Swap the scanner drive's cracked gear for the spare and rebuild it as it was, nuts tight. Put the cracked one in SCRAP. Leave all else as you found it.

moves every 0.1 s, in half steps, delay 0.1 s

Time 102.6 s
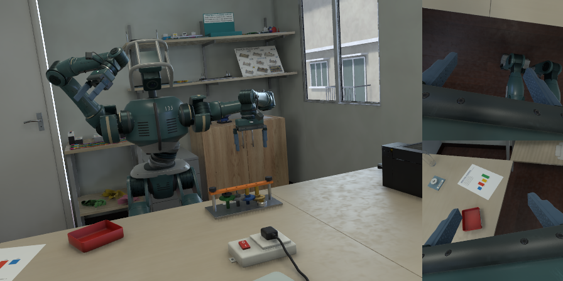C510 R383509587443563448433500574110e344482642 L535579637500600500402499479110e563537706

hold
hold
R504508499501494499500
R509520498504482496500
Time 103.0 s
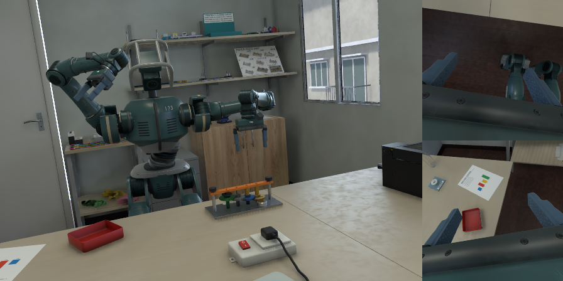C510 R383510587444564447431500572110e344482642 L535579637499600500402499479110e563537706

R512530495507472493500
R513536496509466492500
R516538497510464491500
R517540495510462491500
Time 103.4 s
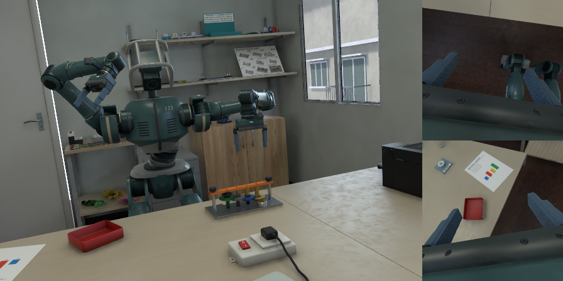C510 R386516586459569440417500556110e336488641 L535579637499600500402499479110e563537706

R517542495512460492500e460532498
R517544495513460494500e460532498
R517544498513458494500
R516542497514460495500
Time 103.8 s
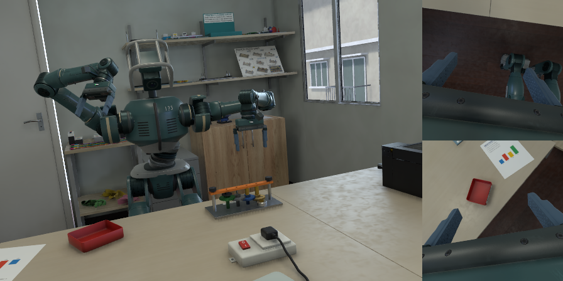C510 R389525585481576438404500529110e328495640 L535579637499600500402499479110e563536706

R516542497513462496500
R517538495511462498500
R516534497511466498500
R511532498510470499500
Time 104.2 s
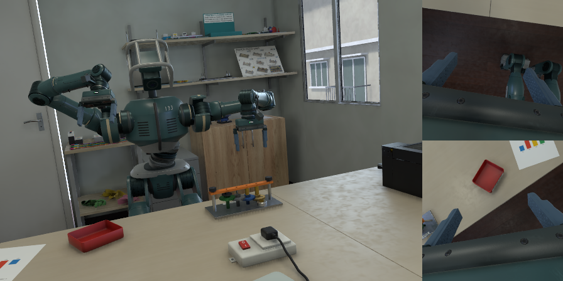C510 R392533584499582443400500502110e322502638 L535579637499600500402499479110e563536706

R509524498507480499500
R504510499503490500500
hold
hold
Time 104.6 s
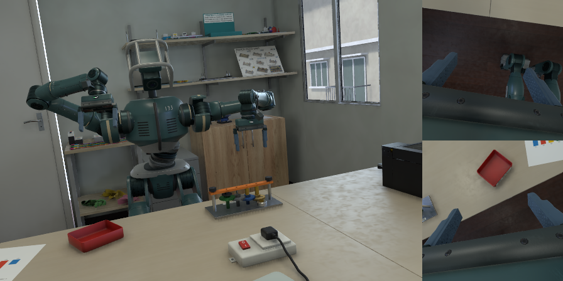C510 R394536584504584445400500493110e321505637 L535579637499600500402499479110e563536706

hold
B500499501
B500497504
B501494508
B502491512
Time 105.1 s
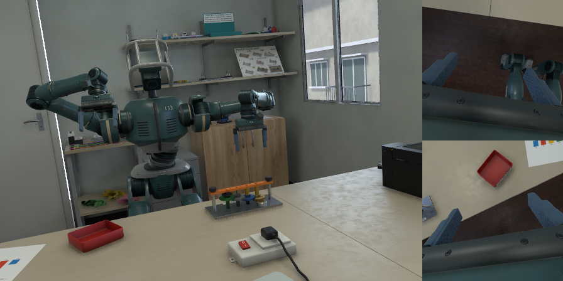C510 R394536583504584445400500492110e321505636 L535579638499600500403499478110e561536707

B502488516
B502485520
B503482523
B504479527
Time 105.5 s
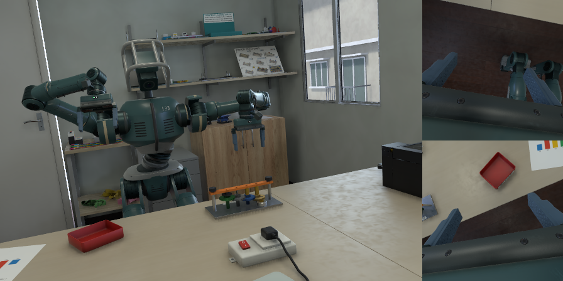C510 R395536580507583445401500486110e319505628 L532579642499600500404499472110e555536712

B504477531
B504475534
B505472537
B506470540
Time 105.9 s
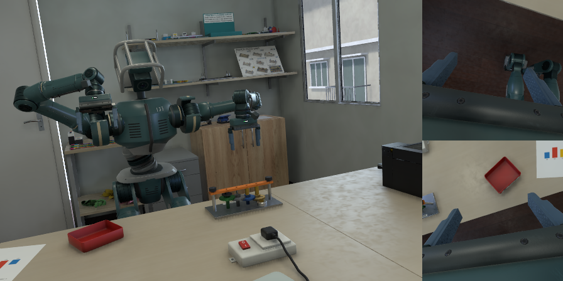C510 R397536573513584446403500477110e317505613 L528579648499600500407499463110e544536721

R499502499 B506468543
B506466545
B507464547
B507463549
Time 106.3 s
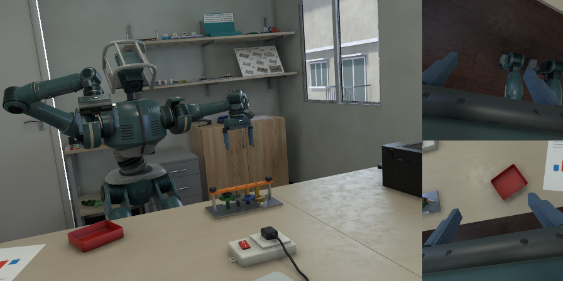C510 R401536564519584449406500465110e317505594 L521579656500600500413499451110e528536730

B508462551
B508461553
B508460554
B508459554
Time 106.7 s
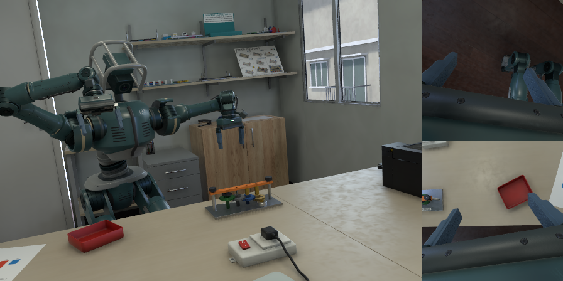C510 R408536555527584452413500451110e320505571 L513579664500600500421499439110e508536738

B508459554
B508459554
B508459554
B508460554
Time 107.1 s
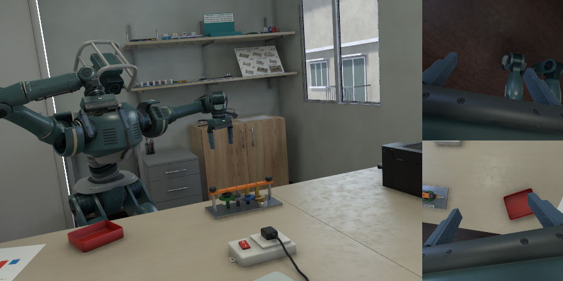C510 R416536546534584457422500438110e326505549 L502579670500600499432499427110e485536743

B508460554
B507461552
B507462551
B507463549
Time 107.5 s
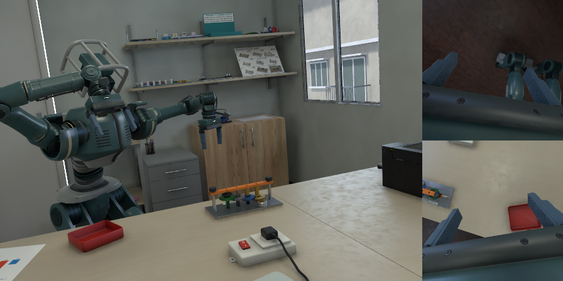C510 R425536540540584463432500426110e335505528 L491579675500600499444499417110e463536745

B507465547
B507466545
B506468543
B505470540
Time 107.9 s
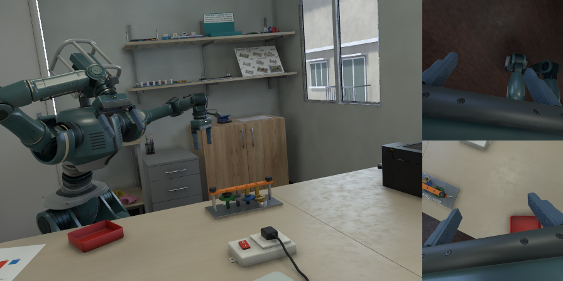C510 R433536535545584469443500418110e346505512 L481579678500600499455499411110e444536743

B505472537
B505475534
B504477531
B503480527
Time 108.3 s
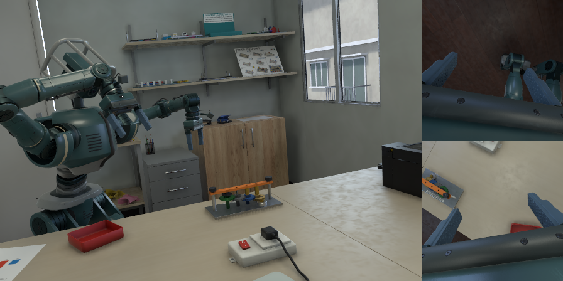C510 R440536532548584473451500413110e356505500 L473579679500600499465499406110e430536740

B503482523
B503485519
B502488516
B501491512
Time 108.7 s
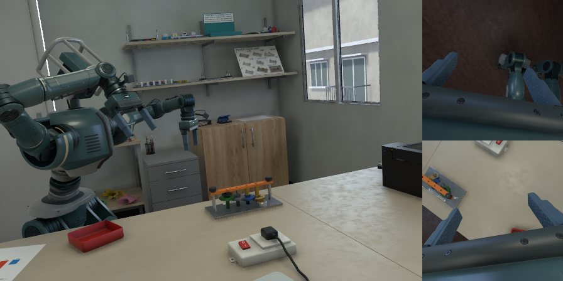C510 R445536530549584476457500410110e362505494 L468579679500600500470500405110e422536738

B501494508
B500497504
hold
hold
